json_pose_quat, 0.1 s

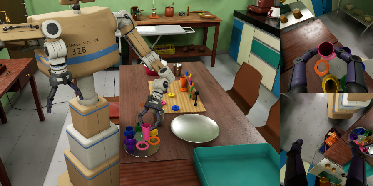R 309 -269 361, 0 0 -100, 0 100 0, 126, tips 0 -74 146, 0 74 147. L 466 49 160, 29 -73 -62, -93 -37 0, 38, tips 0 27 146, 0 -27 146. Base. Camera 1178 -628 882, -65 59 -48, 68 74 -2
{"right": {"position": [0.309, -0.269, 0.361], "rotation": [0.001, 0.000, -1.000, 0.000], "gripper": 0.126, "thumb": [0.000, -0.074, 0.146], "index": [0.000, 0.074, 0.147]}, "left": {"position": [0.466, 0.049, 0.160], "rotation": [0.243, 0.745, -0.506, 0.362], "gripper": 0.038, "thumb": [0.000, 0.027, 0.146], "index": [0.000, -0.027, 0.146]}, "base": [0.000, 0.000, 0.000]}

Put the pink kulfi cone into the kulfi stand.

{"left": {"position": [0.465, 0.028, 0.150], "rotation": [0.249, 0.735, -0.520, 0.356], "gripper": 0.023, "thumb": [0.000, 0.013, 0.142], "index": [0.000, -0.008, 0.140]}}
